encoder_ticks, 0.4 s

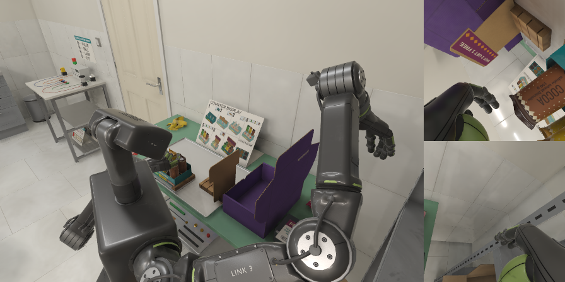R joints 126 31 -75 68 -102 107 -137, 527 -218 1375, 0 0 -100, 98 -19 0, 96, tips 15 -12 123, 21 106 124, 4 106 125, -12 107 122, -28 105 102. L joints -46 0 56 136 112 -31 -161, 259 474 1025, 73 68 6, -69 73 -1, 58, tips 15 -10 124, 24 -83 125, 6 -84 126, -10 -41 66, -21 -39 60. Torso joints 447. Base. Camera 12 -508 1732, 36 76 -54, 90 -45 -2
3479,2403,1195,2825,891,3265,495,96,15,-12,123,21,106,124,4,106,125,-12,107,122,-28,105,102,1527,2047,2690,3598,3318,1690,216,58,15,-10,124,24,-83,125,6,-84,126,-10,-41,66,-21,-39,60,447,0,0,2048

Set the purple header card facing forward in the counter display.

3478,2403,1195,2826,891,3265,495,96,15,-12,123,21,106,124,4,106,125,-13,107,122,-28,105,102,1524,2051,2695,3605,3315,1694,227,58,15,-10,124,24,-83,125,6,-84,126,-10,-41,66,-21,-39,60,447,0,0,2048
